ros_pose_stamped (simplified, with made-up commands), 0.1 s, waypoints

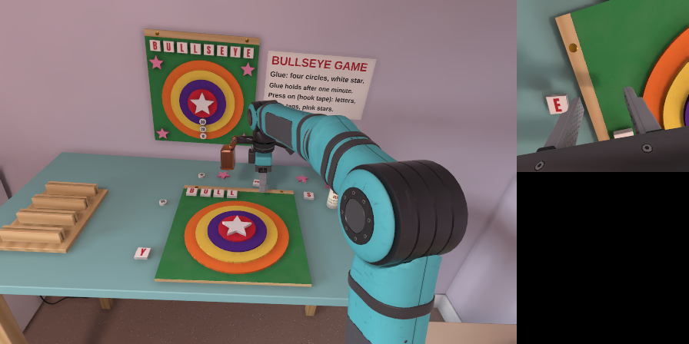R 673 345 60, 2 -5 -100, -97 -24 -1, 52. Camera -145 188 600, 84 18 -52, 25 -96 8
pose: {position: {x: 0.6726, y: 0.3452, z: 0.0601}, orientation: {x: 0.787, y: -0.616, z: 0.025, w: 0.016}}
gripper: {position: 0.0519}

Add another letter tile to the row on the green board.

pose: {position: {x: 0.7250, y: 0.2246, z: 0.0501}, orientation: {x: 0.784, y: -0.620, z: 0.037, w: 0.023}}
